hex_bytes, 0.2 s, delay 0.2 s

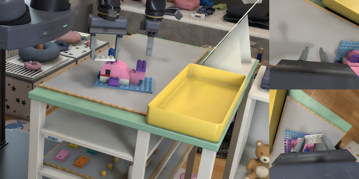R -43 419 1315, 0 100 0, -97 0 -24, 63. L 111 469 1586, 0 100 0, -7 0 -100, 37. Base. Camera 545, 4 37 93, 99 -12 0

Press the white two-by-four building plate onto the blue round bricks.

66C7748097FA81A96A843800800800800800800A8B800800800
